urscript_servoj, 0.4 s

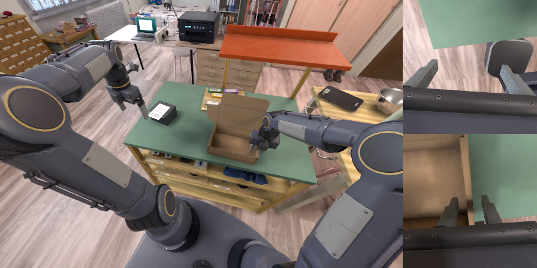R joints -29 41 -9 95 -19 48 25, 487 -47 61, 10 2 -99, 16 -99 0, 40. L joints 31 -2 -1 91 -17 81 -31, 315 470 241, 0 0 -100, 0 -100 0, 110. Torso joints 463. Base. Camera 40 34 650, 56 27 -79, 43 -90 0
servoj([-0.5074, 0.7130, -0.1495, 1.6612, -0.3364, 0.8327, 0.4441]) # right
rq_move(162) # right
servoj([0.5374, -0.0384, -0.0222, 1.5814, -0.2988, 1.4151, -0.5403]) # left
rq_move(0) # left
set_torso([0.463])
set_base([0.000, 0.000, 0.0000])

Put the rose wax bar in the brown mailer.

servoj([-0.5088, 0.7132, -0.1496, 1.6603, -0.3359, 0.8357, 0.4449]) # right
rq_move(248) # right
